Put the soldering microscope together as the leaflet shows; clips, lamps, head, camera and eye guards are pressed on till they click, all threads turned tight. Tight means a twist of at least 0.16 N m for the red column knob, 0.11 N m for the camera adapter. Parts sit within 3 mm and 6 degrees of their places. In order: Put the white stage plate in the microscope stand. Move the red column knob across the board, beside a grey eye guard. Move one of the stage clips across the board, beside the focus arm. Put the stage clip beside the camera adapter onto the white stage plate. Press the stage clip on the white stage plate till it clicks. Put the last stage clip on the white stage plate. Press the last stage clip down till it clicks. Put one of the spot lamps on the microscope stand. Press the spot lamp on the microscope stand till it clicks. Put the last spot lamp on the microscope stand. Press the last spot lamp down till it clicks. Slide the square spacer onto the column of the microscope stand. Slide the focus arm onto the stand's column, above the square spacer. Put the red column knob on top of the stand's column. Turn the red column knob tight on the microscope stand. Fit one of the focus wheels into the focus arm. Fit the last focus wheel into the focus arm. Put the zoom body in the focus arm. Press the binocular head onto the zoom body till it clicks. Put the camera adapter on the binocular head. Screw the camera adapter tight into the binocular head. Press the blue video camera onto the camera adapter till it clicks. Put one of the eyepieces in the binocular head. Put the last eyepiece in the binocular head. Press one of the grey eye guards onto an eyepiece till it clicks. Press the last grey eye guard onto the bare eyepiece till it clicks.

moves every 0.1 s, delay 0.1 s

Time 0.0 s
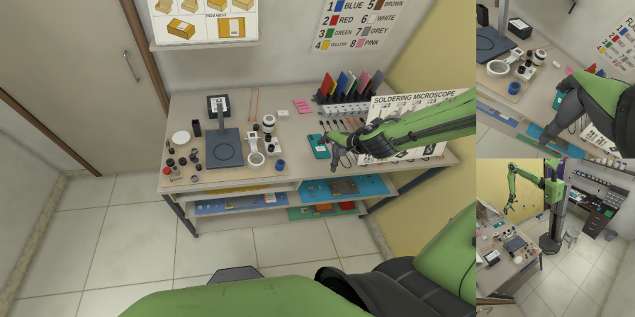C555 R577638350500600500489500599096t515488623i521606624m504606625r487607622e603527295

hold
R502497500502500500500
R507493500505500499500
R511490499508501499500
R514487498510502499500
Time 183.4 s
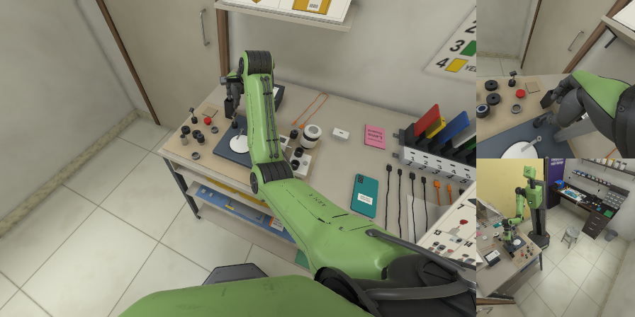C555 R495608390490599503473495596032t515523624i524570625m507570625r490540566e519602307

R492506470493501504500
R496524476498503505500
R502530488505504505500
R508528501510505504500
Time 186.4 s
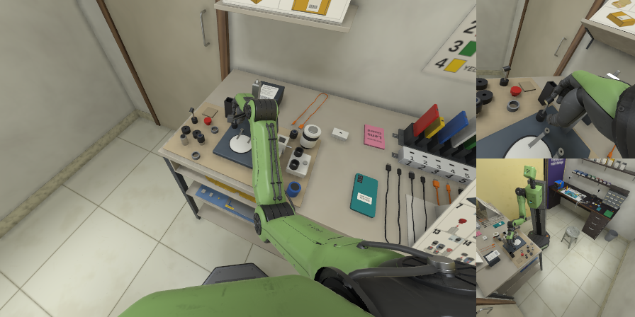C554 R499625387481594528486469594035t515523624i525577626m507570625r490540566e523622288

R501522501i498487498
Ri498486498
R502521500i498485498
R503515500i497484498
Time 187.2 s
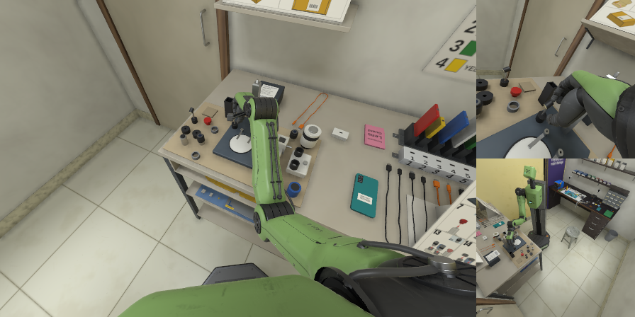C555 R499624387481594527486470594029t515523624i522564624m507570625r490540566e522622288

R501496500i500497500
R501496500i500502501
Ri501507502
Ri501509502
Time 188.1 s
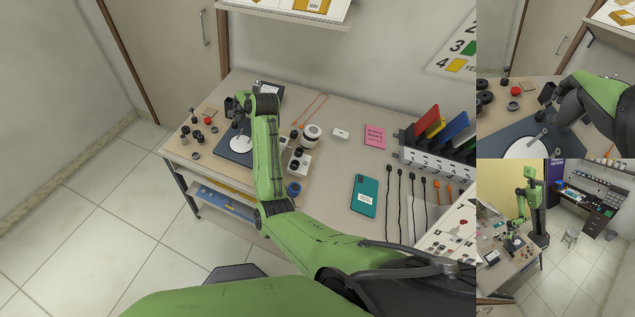C555 R499623386482595525485473595032t515524624i523570625m507570625r490540566e523620289

R498505500500499500500
R498506500
R500505500500500500500
R500505499
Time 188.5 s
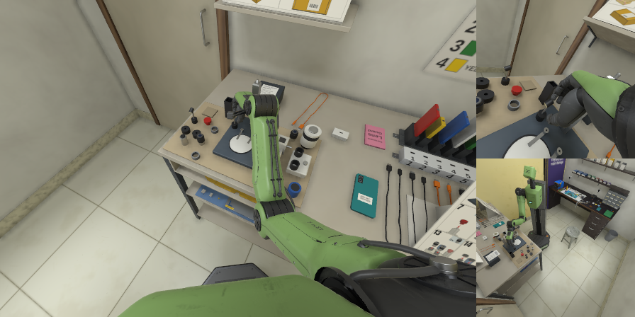C555 R499624386482595525484473595032t515524624i523570625m507570625r490540566e522621289

R500506499
R500506500
hold
hold
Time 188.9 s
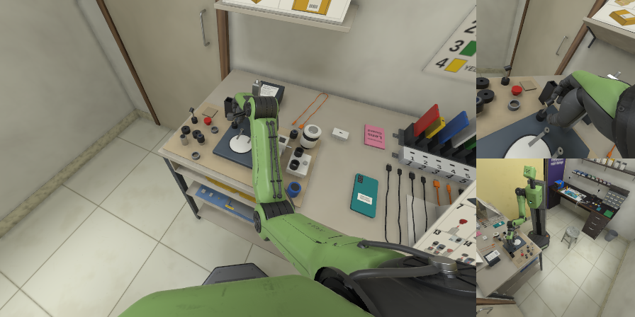C555 R499625387482595526485471595033t515524624i524572625m507570625r490540566e522621288

R500508500
R500511500i500497500
R501514500i500497501
R501516500
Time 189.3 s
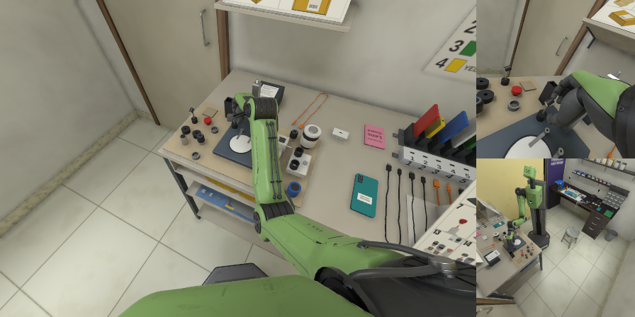C554 R499625387481595527485470594033t515524624i524573625m507570625r490540566e522622288

R501519501i499494500
R501521500i499491499
R501524500496500499500i498489499
R502526501i497487498
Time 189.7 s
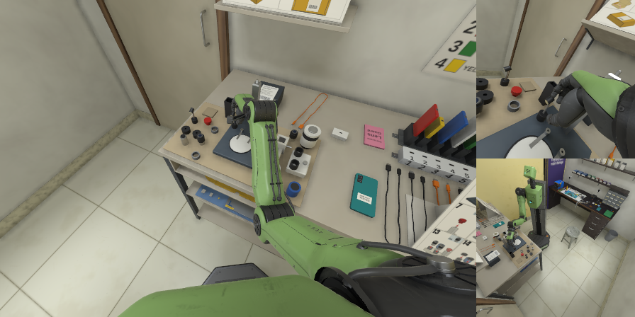C554 R498626388481593530486467593036t515523624i526579626m507570625r490540566e522623288

R502526501i497484498
R503524500i496482497
R503517500i496479497
R504510501i496478496
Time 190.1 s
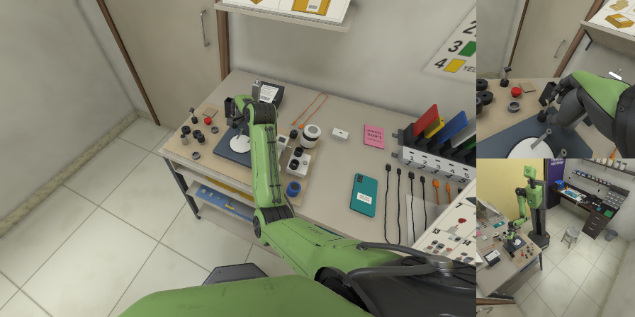C554 R498626388480593530486467593036t515523624i525577626m507570625r490540566e522623287

R504503502i497479496
R503498501i498483496
R502496500496499498500i499489498
R501495500i500497500
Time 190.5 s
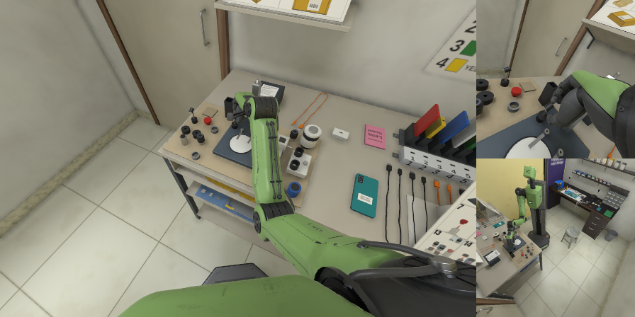C555 R499624386481595526485471595026t515523624i522558622m507570625r490540566e522621288

Ri500502501
Ri501509502
Ri502512502
Ri502510502
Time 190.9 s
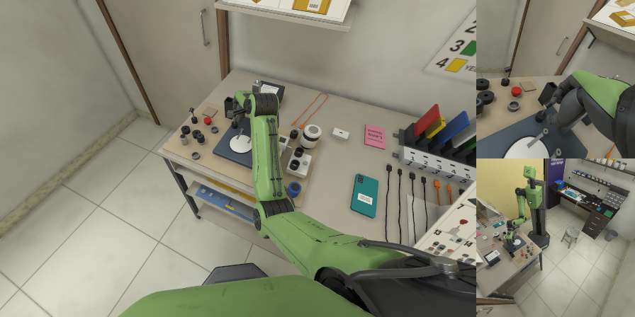C555 R499623386482595525484472595028t515524624i522562624m507570625r490540566e522620289

Ri501506501
hold
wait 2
R501502500
R501504500
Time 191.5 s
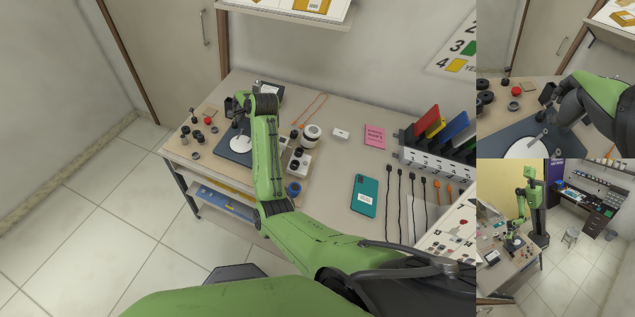C555 R499623386482595525484472595032t515524624i524570625m507570625r490540566e522620289

R500505500
R500505500
R500505500
R500506500
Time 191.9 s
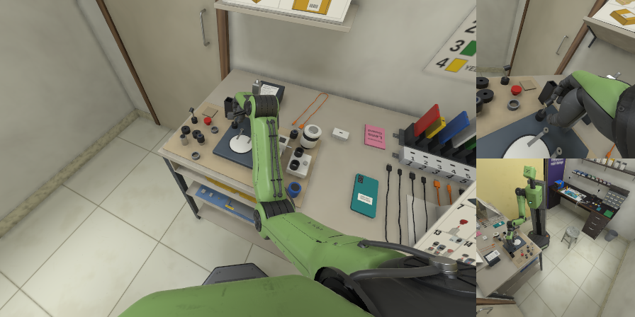C555 R499624387482595525485472595032t515524624i524570625m507570625r490540566e523621289

R500506500
R500506500499500500500
hold
Ri500498500
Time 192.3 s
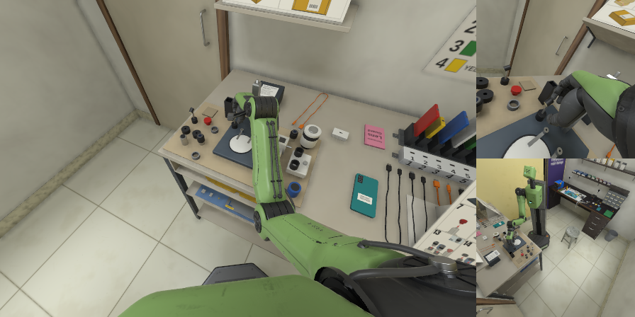C555 R499625387482595526485471595033t515524624i524572625m507570625r490540566e523621288

hold
Ri500497500
Ri499497500
R500508500
R500511500i499497500
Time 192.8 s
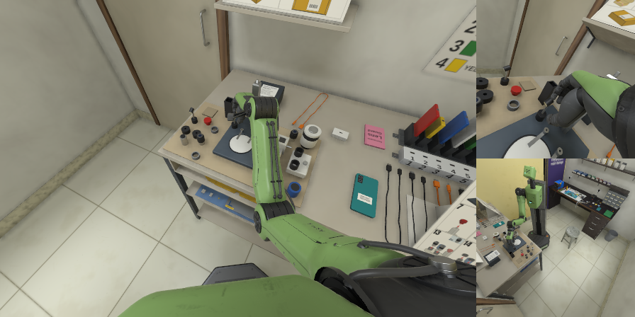C554 R499625387482595527485471594033t515523624i524572625m507570625r490540566e523622288

R500514500i499496500
R501518500
R501522500497500499500
R501525500496500499500i499492499
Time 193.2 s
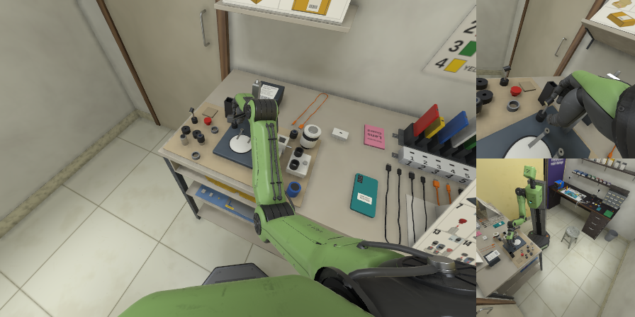C554 R499626387481594529486469594034t515523624i524574626m507570625r490540566e522622288

R501527501i499491499
R501530501i499491499
R501530500i499490499
R501526500i499488499
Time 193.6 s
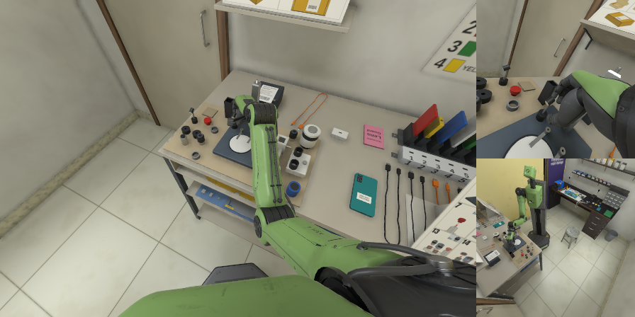C554 R499629388481594530487468594037t515523624i523580626m507570625r490540566e522623287

R499506498i500481498
R499485496i500482498
R499477495i500483497
R498472496501499500500i499482496
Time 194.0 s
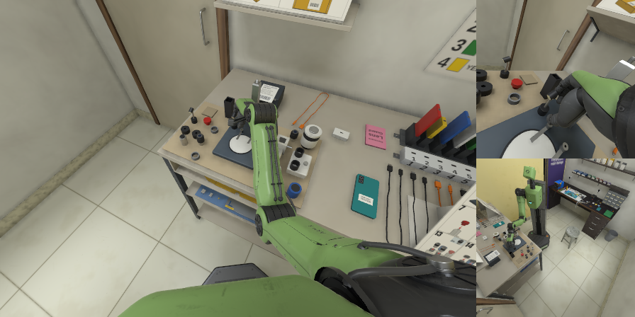C555 R500631386482595524486474595034t515523624i523575627m507570625r490540566e523622285

R497476495i499483496
R497486495
Ri500499500
Ri501510502
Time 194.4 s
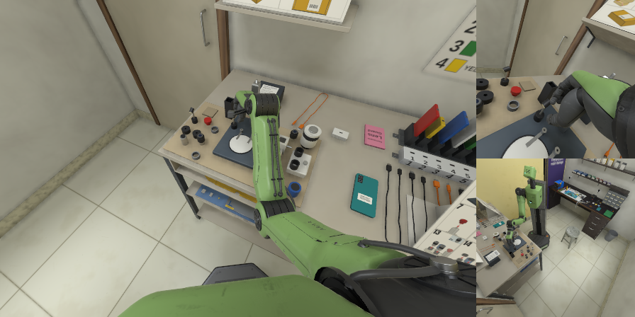C555 R499623386482595525485472595026t515523624i522558623m507570625r490540566e523621289

R500500501i501512502
hold
hold
hold
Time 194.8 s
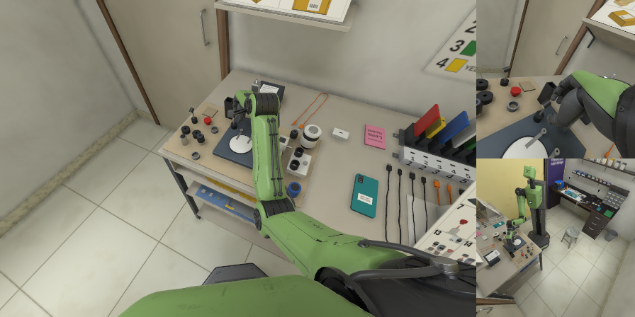C555 R499623386482595525485472595031t515524624i523569625m507570625r490540566e523620290

hold
hold
hold
R499497495498500500500
R500493488495500500500
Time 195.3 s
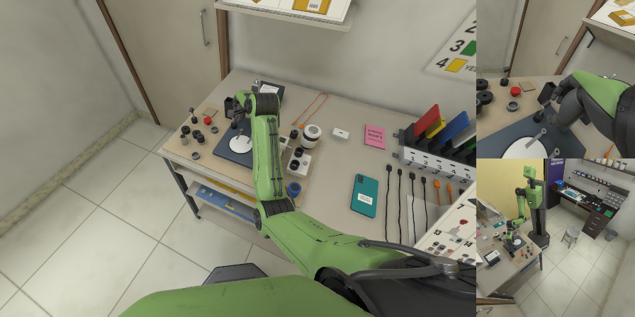C555 R499623386482595525485472595032t515524624i523570625m507570625r490540566e523620289

R502491480492500500500
R504492474491500500500
R503494474491500500500
R502497478492499500500
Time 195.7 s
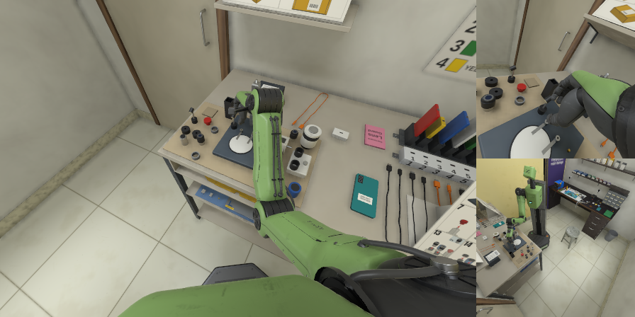C555 R501619377481597514485483597032t515524624i523570625m507570625r490540566e522621289

R501499488
R501500496498500500500
hold
hold
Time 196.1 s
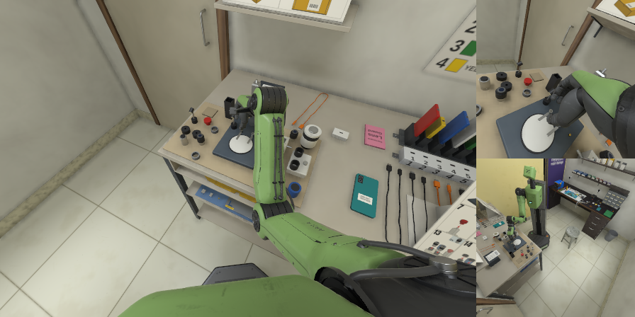C555 R501619372481598508484489598032t515524624i523570625m507570625r490540566e522621289

hold
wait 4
B500500502
B500500509
B500500521
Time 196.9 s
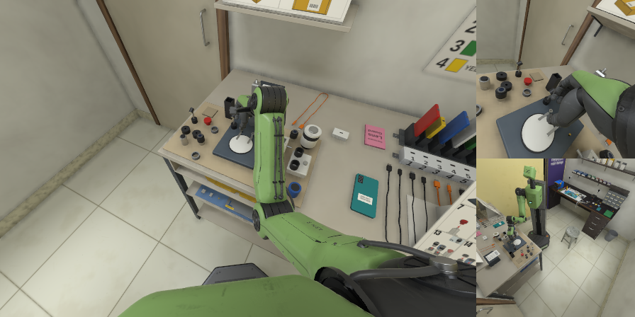C555 R501619372481598508485489598032t515524624i523570625m507570625r490540566e521621289

B500500533
R499500500 B500500544
B500500553
R499499500 B500500560
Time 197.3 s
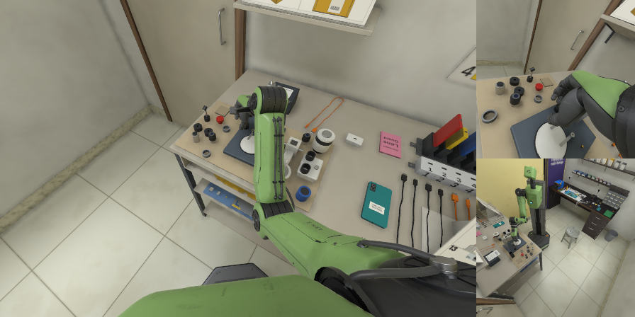C555 R501619372481598508485489598032t515524624i523570625m507570625r490540566e522621289

B500500567
R499500500 B500500572
B500500576
B500500578
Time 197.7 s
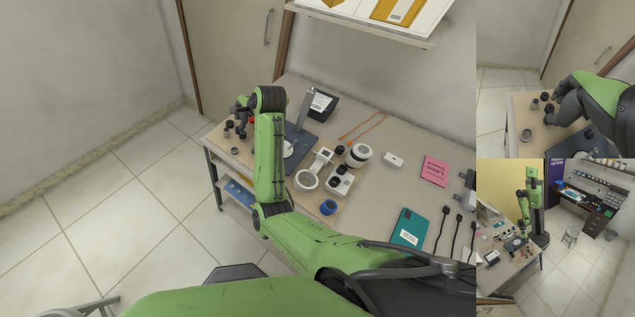C555 R501619372481598508484489598032t515524624i523570625m507570625r490540566e519620289

B500500579
B500500578
B500500575
B500500571
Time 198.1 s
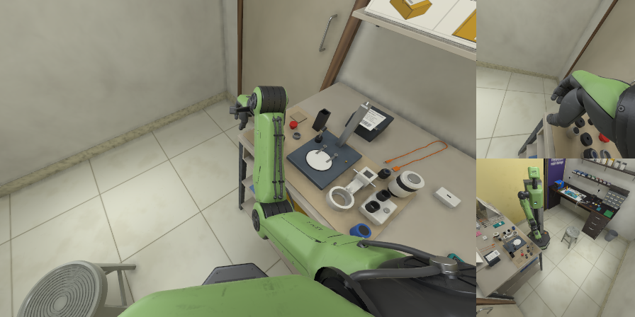C555 R501619372481598508484489598032t515524624i523570625m507570625r490540566e522620289

B500500565
B500500558
B500500549
B500500540
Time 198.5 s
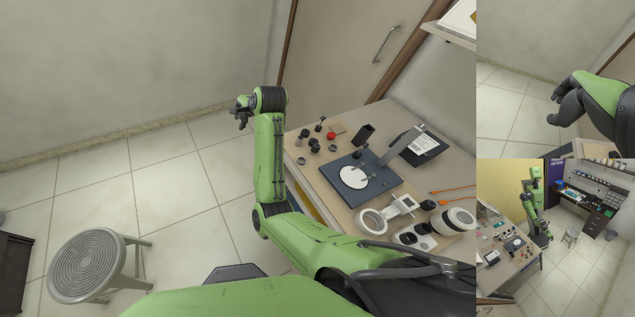C555 R501619372481598508484489598032t515524624i523570625m507570625r490540566e522620289

B500500529
R501500500 B500500518
hold
R501500499
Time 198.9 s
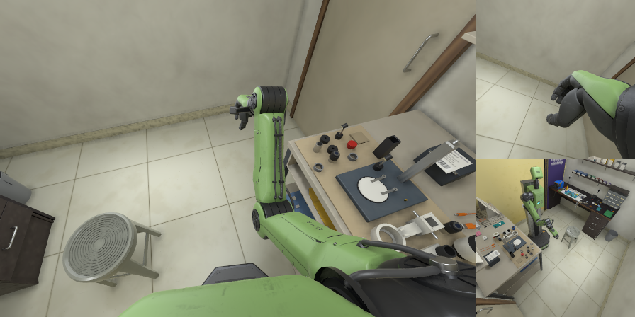C555 R501619372482598508484489598032t515524624i523570625m507570625r490540566e522620289

hold
hold
hold
R507503503499503500500t500498500i500502500m500501500
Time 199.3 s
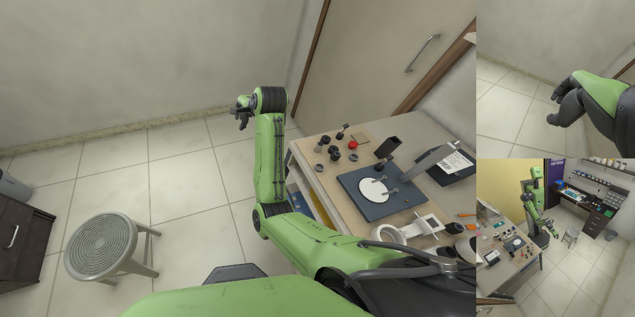C555 R501619372482598508485489598032t515524624i523570625m507570625r490540566e522621289

R516506505498506500500
R523508508497508499500
R529509509497510499500
R537510511496513499500
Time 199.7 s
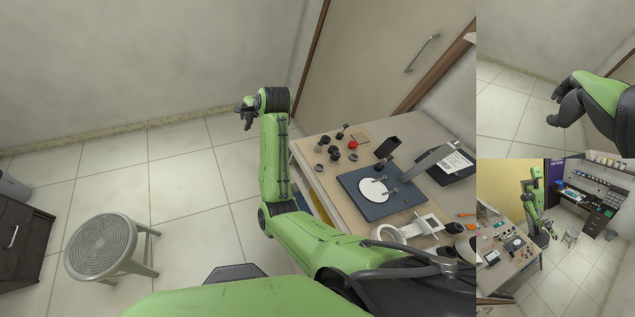C555 R509622374483598506494493600035t515522624i523572625m507571625r490540566e529621291

R543511512496516499500
R547509512497517499500
R548507510497517499500
R548505509498517499500
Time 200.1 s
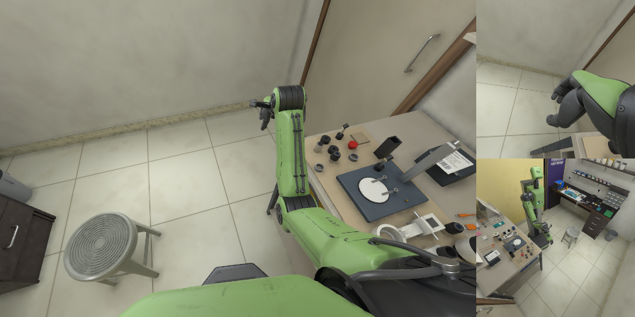C555 R527626379485599504517498599035t515522624i523572625m507571625r490540566e542620294

R549504508498517499500
R550503507499516499500
R550501506500516499500
R550499504500516499500
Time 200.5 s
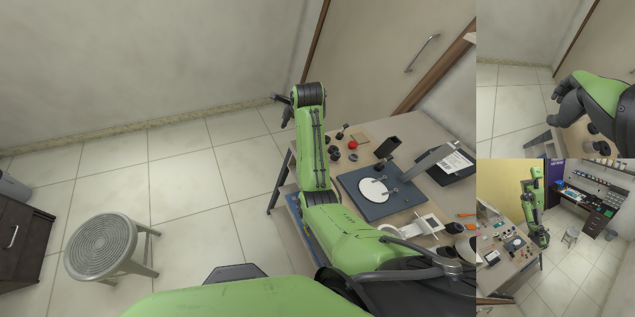C555 R548628383487599505541500591035t515522624i523572625m507571625r490540566e555617295

R549498503500516499500
R549496502501516499500
R550495501502516499500
R550494499502516499500
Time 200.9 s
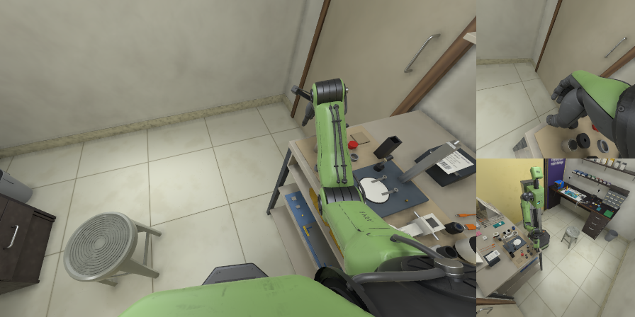C555 R566627385489599508560500580035t515522624i523572625m507571625r490540566e564614296

R549492498502516499500
R547491497502516499500
R545492496503515499500
R540496495503512499500
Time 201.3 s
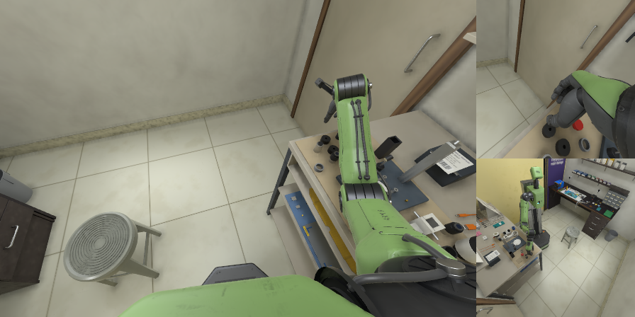C555 R587624385493599513577497564035t515522624i523572625m507571625r490540566e575610295

R533500495503510499500
R523506496502507499500
R515509497501504499500
R507507498
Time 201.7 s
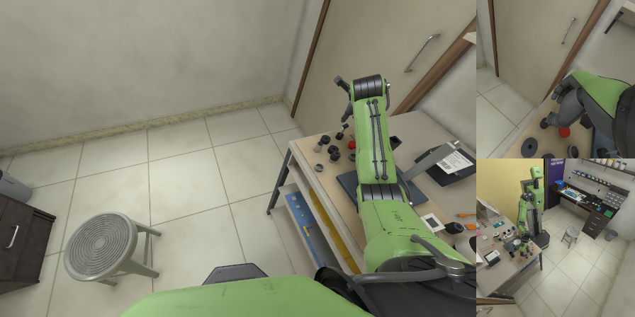C555 R602624384497598518586494551035t515522624i523572625m507571625r490540566e582607293

hold
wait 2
R500500500
hold
R498502497
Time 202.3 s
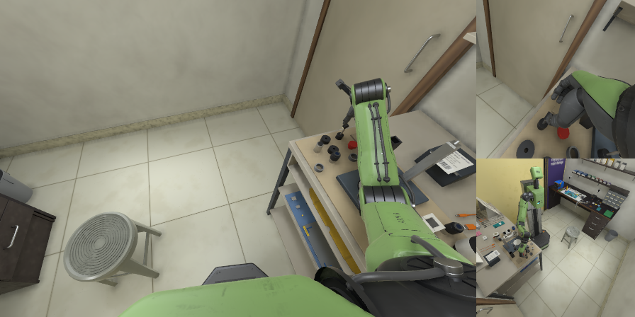C555 R604626383497598518587493549035t515522624i523572625m507571625r490540566e583607292

R496505495
R497513496
R498521499500499500500
R499526500500498500500
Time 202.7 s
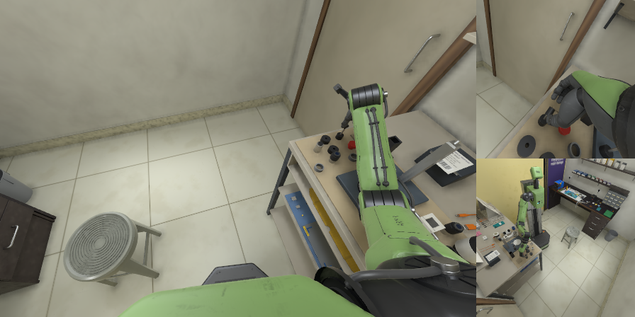C555 R603631382497598518586493550035t515522624i523572625m507571625r490540566e583610290

R500527500500497500500
R500524500500497500500
R499520500500498500500
R499515500
